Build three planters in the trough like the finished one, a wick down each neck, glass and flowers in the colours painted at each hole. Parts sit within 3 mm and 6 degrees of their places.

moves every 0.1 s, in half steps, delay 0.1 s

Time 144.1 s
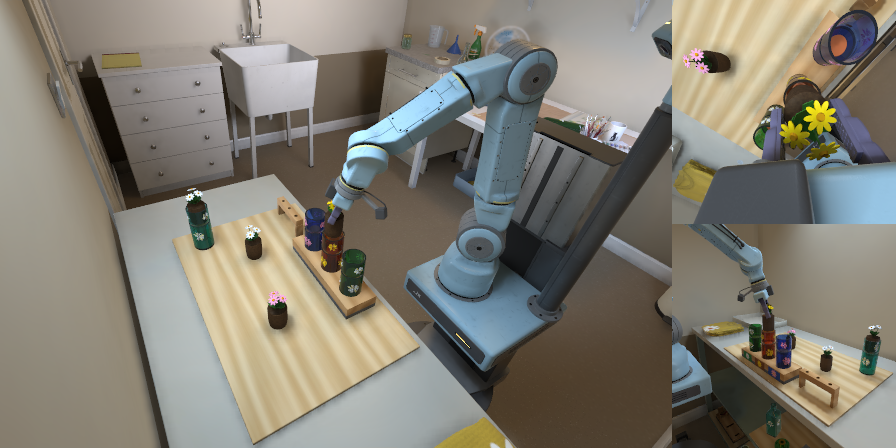C538 R507634423467594506518500598046e592544432

R500548500
R500540500
R500528500
R500518500
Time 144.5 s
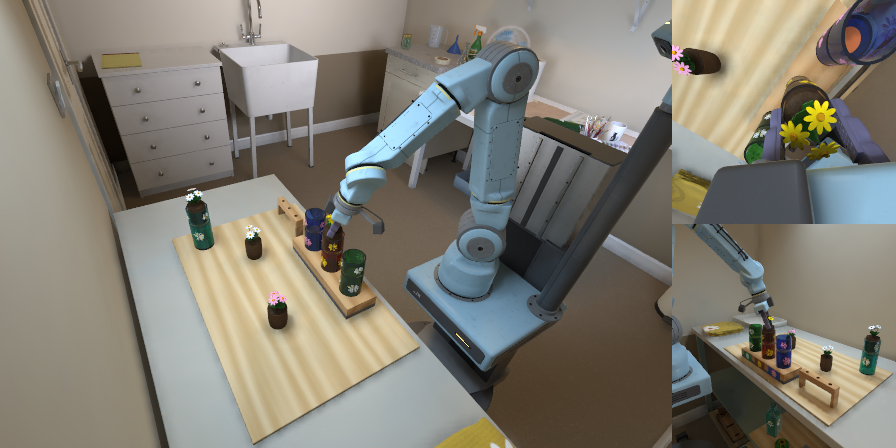C538 R507644423467594507518499598046e585545434

R500506500
hold
hold
R502502500
R502500500
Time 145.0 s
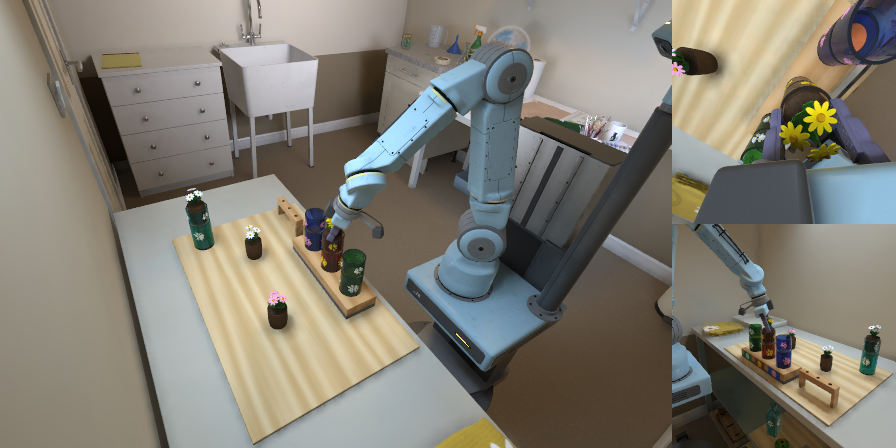C538 R507646423466594507518499598046e583545434

hold
hold
R500500500500500500512
hold
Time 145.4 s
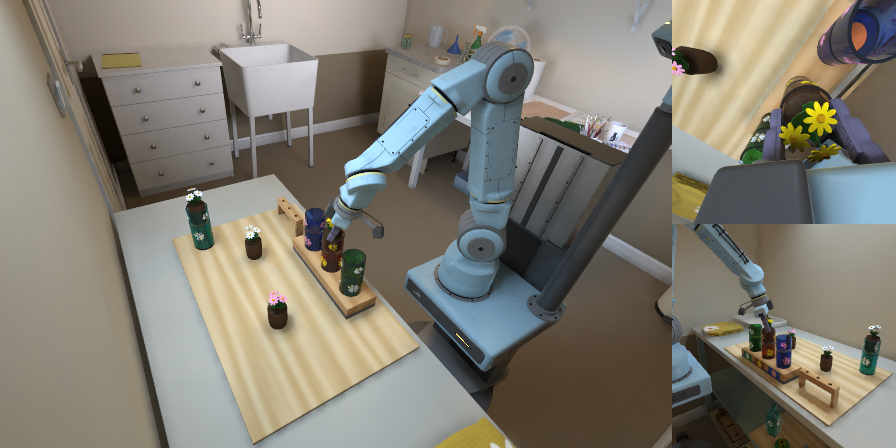C538 R507646423467594507518499598046e584545434

hold
hold
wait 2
R500498498
R502496494
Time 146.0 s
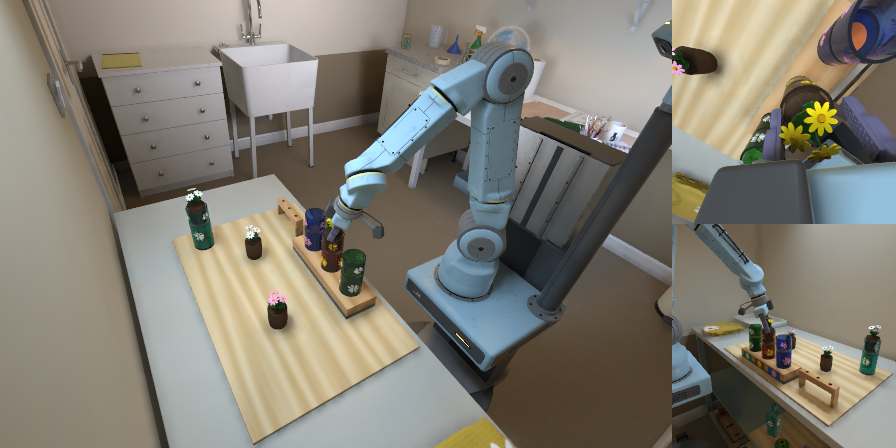C538 R507646423467594507518499598058e584545434

R504486494
R508472495
R518446495
R521426491
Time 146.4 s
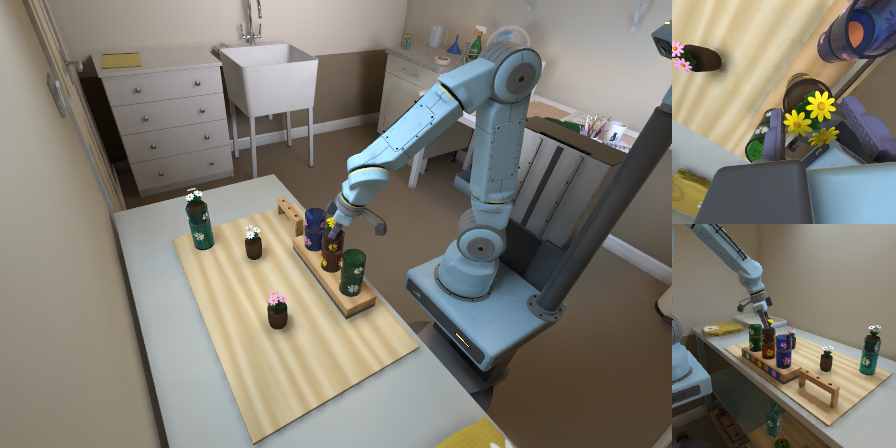C538 R508642421467594507518499598058e587544433

R504424472500494500500
R477438451498486500506
R456468433498478500500
R447498421500474500500
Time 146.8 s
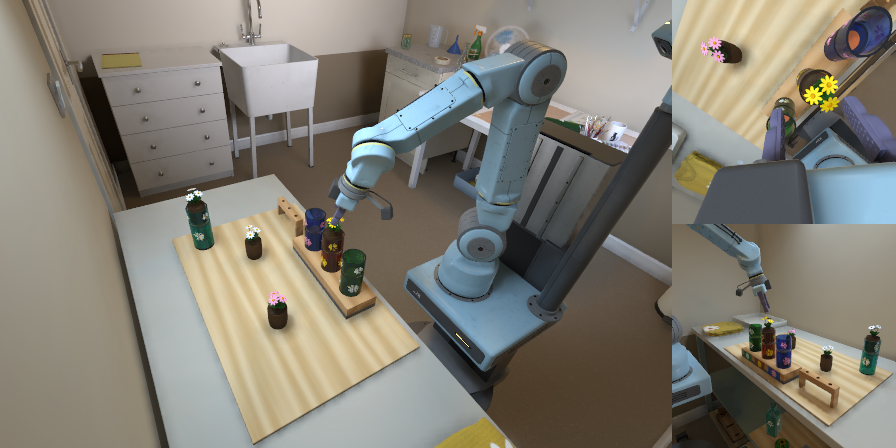C538 R507627414466594504511500599061e596543430

R443524418500474500500e409516518
R445536419500474500500e403522516
R447548427500474502500
R449560431498474502500
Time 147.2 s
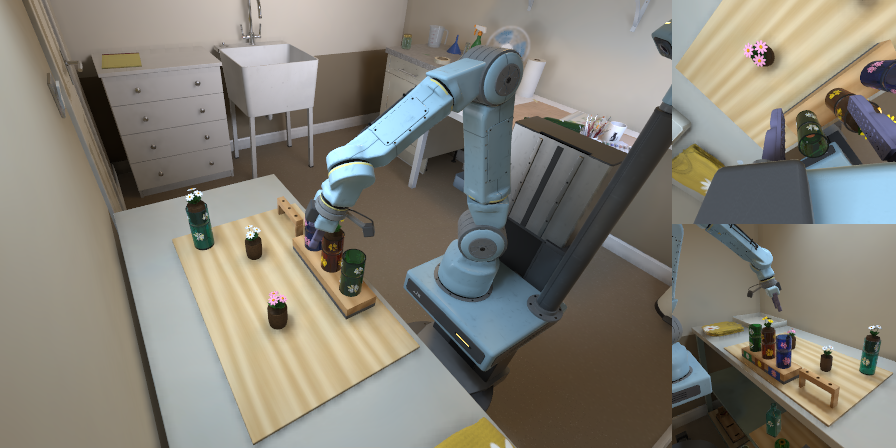C538 R495632396466594498491499600064e578546433

R454568441498474500500
R459574453500476500500
R470570468500480502500
R481560479498484502500
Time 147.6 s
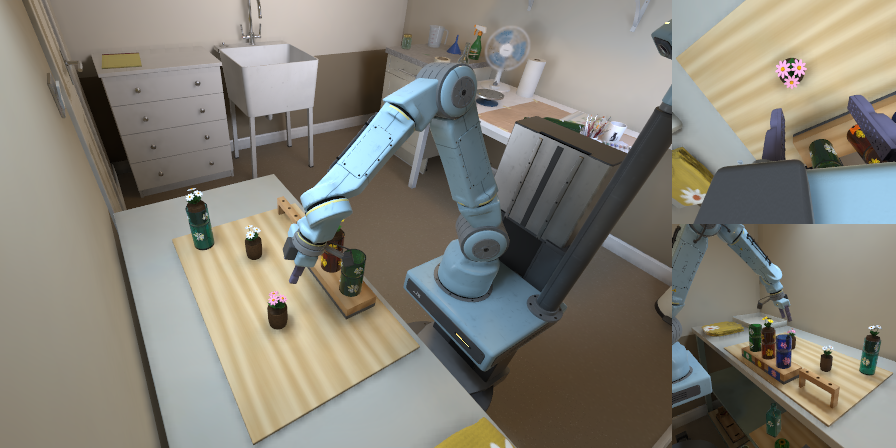C538 R486647384467594491473499596064e559554431

R489544491
R494528496500498500500
R498512500
R498504500
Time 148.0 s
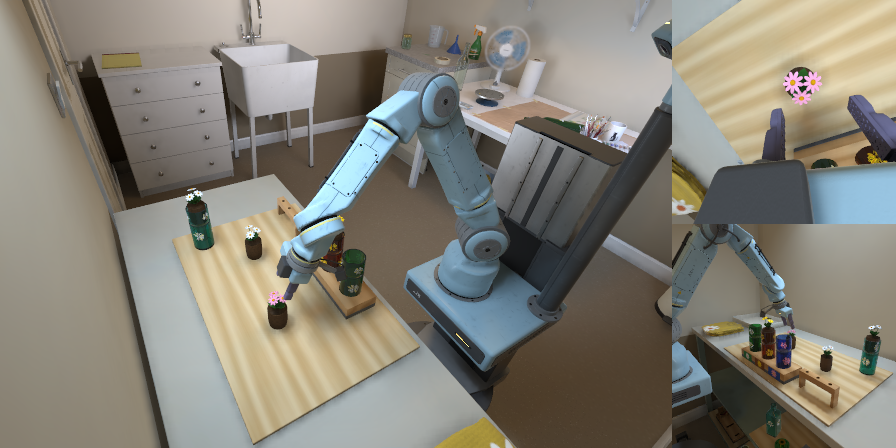C538 R483655382467594489468500595064e551559429

hold
R500500500
hold
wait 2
R496516496500498500500
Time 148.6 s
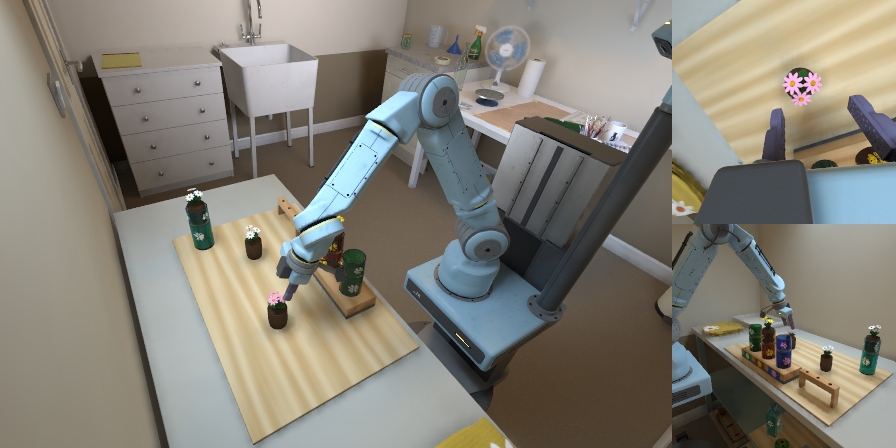C538 R483655382467594489468500595064e550559429

R492534493
R485550491
R483554491498500502500
R484548495e465526488
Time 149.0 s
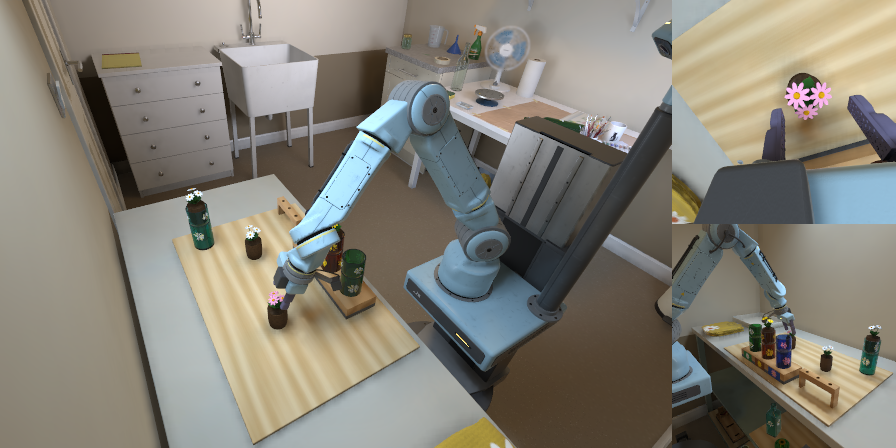C538 R481663381467594489467500594064e546562427

R486536501
R490522503500500500500
R494514500
hold
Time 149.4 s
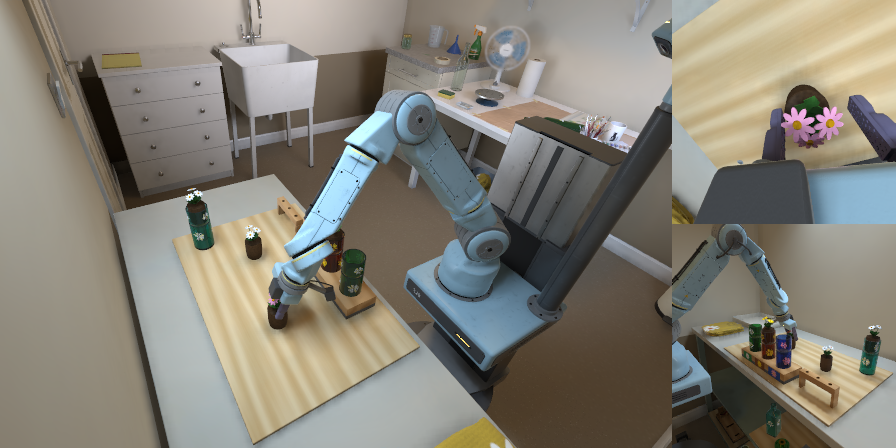C538 R478670380467594488467500594064e540566425

R498504500
R500502500500500500481
hold
hold
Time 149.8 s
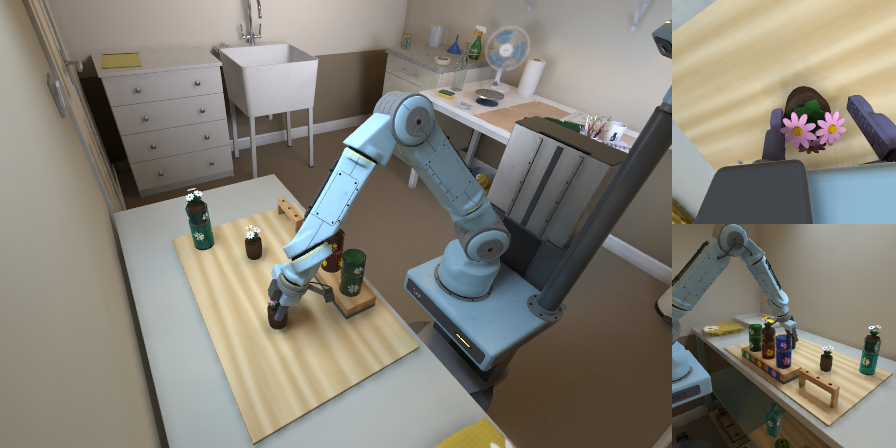C538 R478671380467594488467500594059e539567425

hold
hold
hold
R500482500
R500462502
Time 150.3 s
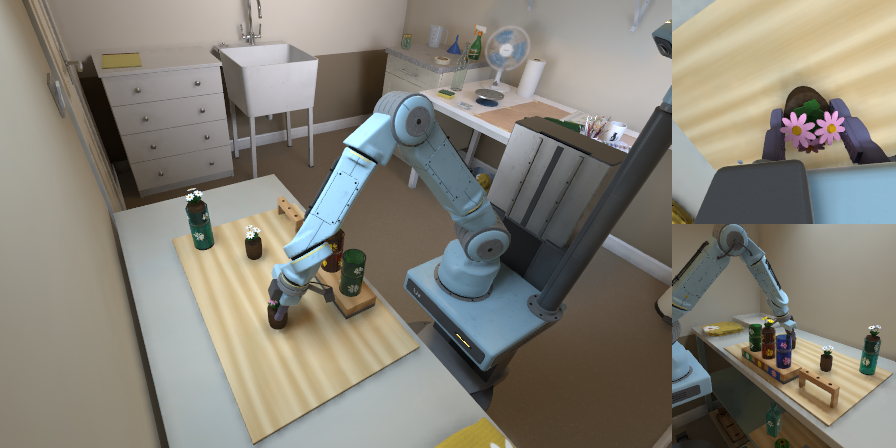C538 R478671380467594488467500594046e539567425

R503434514500506500500
R508418530500512500500
R513412549500516500500
R518420567500518500500
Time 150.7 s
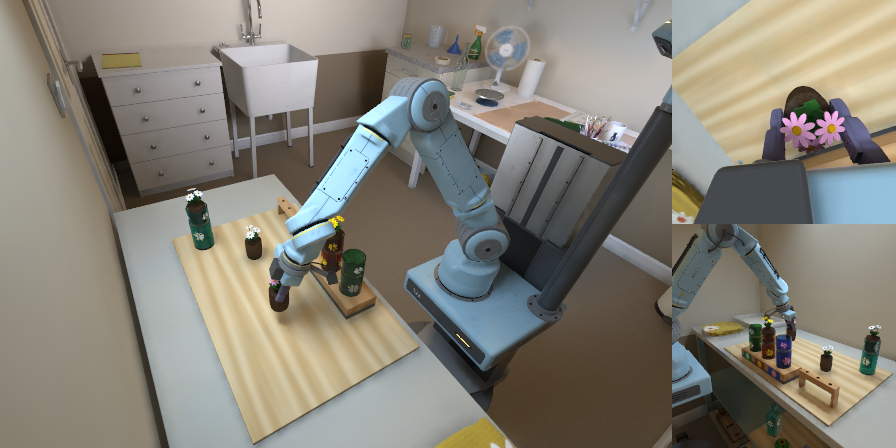C538 R479656385466593490472500596046e547561429

R521428579500520500500
R521436585500522500500
R522444589500522500500
R524450593500520498500
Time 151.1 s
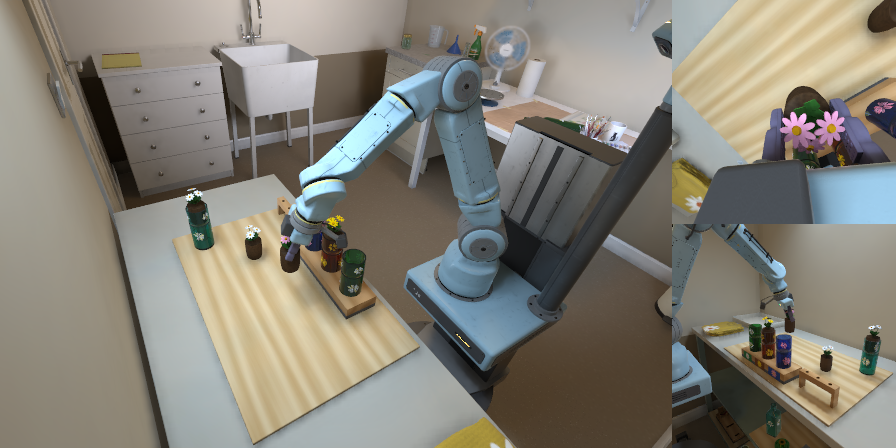C538 R484641402464593495488500599046e562552436

R526454597500520498500
R526460599500520500500
R526466599500520500500
R526472599502520500500
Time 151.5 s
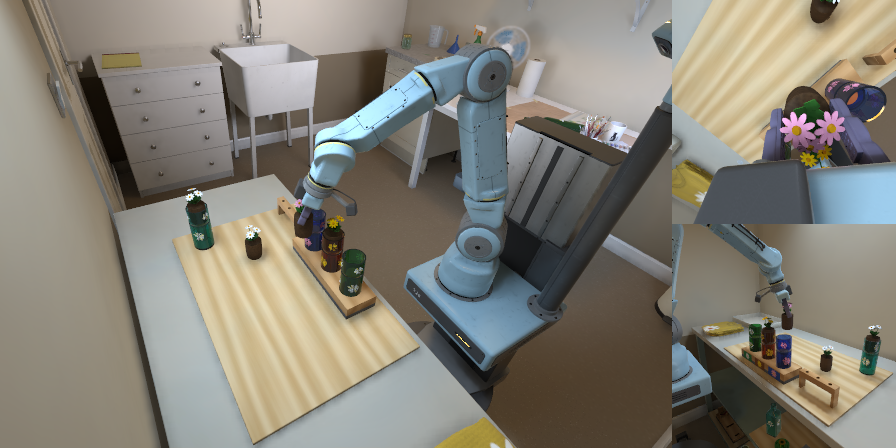C538 R489632423465594500503501600046e576547440

R524482587502516500500
R518492569500512500500
R511504547500508500500
R508510526
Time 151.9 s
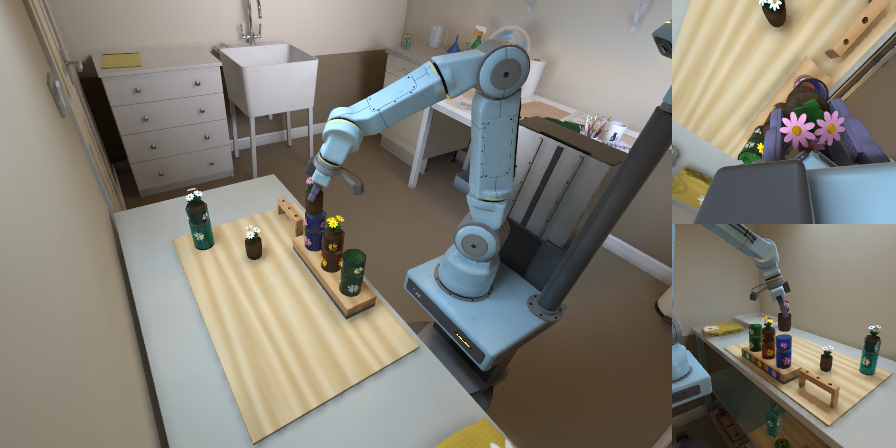C538 R494628441465593505514501599046e585545440

R503508510
hold
hold
hold
hold
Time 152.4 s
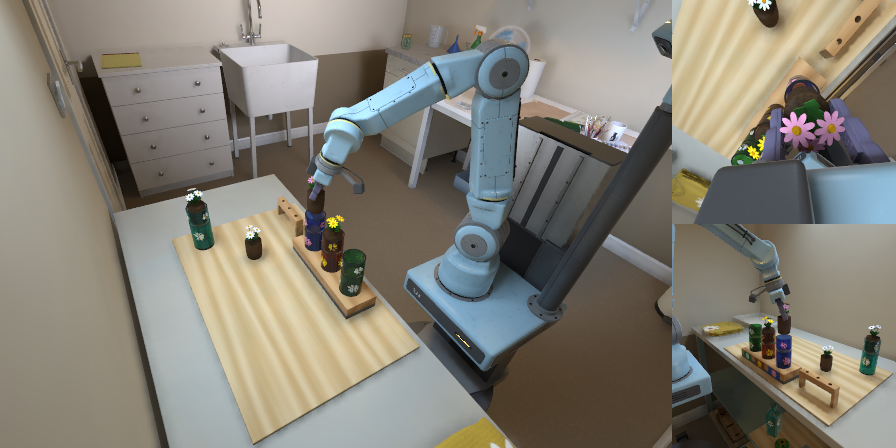C538 R494630443465593505515500599046e585545440

R500518500500500498500
R500538500
R500550500
R500552498e473510520
